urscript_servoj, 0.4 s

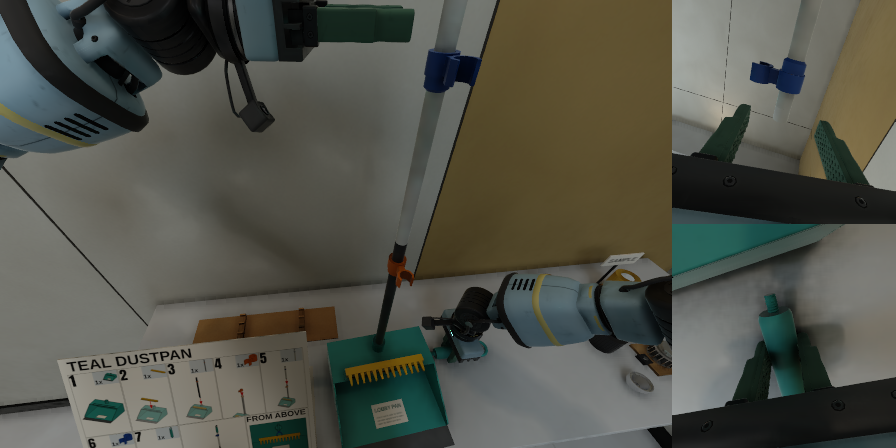R joints 83 39 -125 81 -100 43 -46, 426 -298 16, 0 0 -100, 99 12 0, 27. L joints 109 34 -72 101 -28 31 135, 411 -50 716, -6 -100 -1, 100 -6 -1, 66. Torso joints 507. Base. Head 0 41. Camera 112 0 740, 75 0 -66, 0 -100 0
servoj([1.4455, 0.6758, -2.1759, 1.4111, -1.7453, 0.7570, -0.8073]) # right
rq_move(193) # right
servoj([1.9027, 0.5985, -1.2574, 1.7639, -0.4805, 0.5441, 2.3534]) # left
rq_move(102) # left
set_torso([0.507])
set_base([0.000, 0.000, 0.0000])
set_head([0.0014, 0.7201])

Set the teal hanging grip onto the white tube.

servoj([1.6290, 0.8008, -2.1728, 1.6344, -1.7040, 0.8667, -0.7290]) # right
rq_move(255) # right
servoj([1.9057, 0.5989, -1.2573, 1.7648, -0.4807, 0.5436, 2.3549]) # left
